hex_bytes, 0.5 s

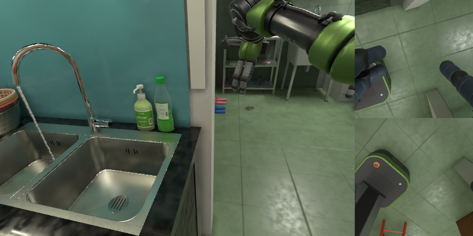R 536 239 563, -1 100 2, 81 0 58, 126, tips 0 -75 146, 12 74 147, -12 74 147. L 195 210 590, -4 98 20, 56 -15 81, 61, tips 0 39 145, 12 -39 146, -12 -39 146. Camera 1270, -4 48 88, 100 8 0

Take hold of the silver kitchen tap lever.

800800800800800800000800800800800800800800800800BF63D08067B68E947077D8008358028007DF8078007DF807
